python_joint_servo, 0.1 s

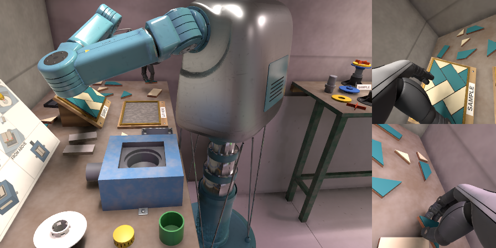R joints 75 32 -87 97 -146 75 -101, 552 -132 68, 0 -1 -100, 99 -11 0, 17, tips 15 28 124, 24 57 125, 6 64 125. L joints 58 57 -45 134 50 -95 60, 441 238 211, 0 0 -100, -100 0 0, 96, tips 15 12 123, 21 -106 124, 4 -106 125. Torso joints 340. Base. Camera -367 776 490, 52 -72 -47, -79 -61 5
right.servo_j([1.301, 0.557, -1.526, 1.700, -2.546, 1.302, -1.756])
right.gripper.move(0.017)
right.move_thumb(0.015, 0.028, 0.124)
right.move_index(0.024, 0.057, 0.125)
right.move_middle(0.006, 0.064, 0.125)
left.servo_j([1.013, 0.997, -0.784, 2.339, 0.867, -1.656, 1.042])
left.gripper.move(0.096)
left.move_thumb(0.015, 0.012, 0.123)
left.move_index(0.021, -0.106, 0.124)
left.move_middle(0.004, -0.106, 0.125)
torso.move(0.340)
base.move(0.000, 0.000, 0.000)

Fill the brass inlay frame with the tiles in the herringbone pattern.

right.servo_j([1.301, 0.607, -1.566, 1.850, -2.535, 1.193, -1.895])
right.gripper.move(0.003)
right.move_thumb(0.016, 0.041, 0.121)
right.move_index(0.023, 0.052, 0.123)
right.move_middle(0.006, 0.058, 0.123)
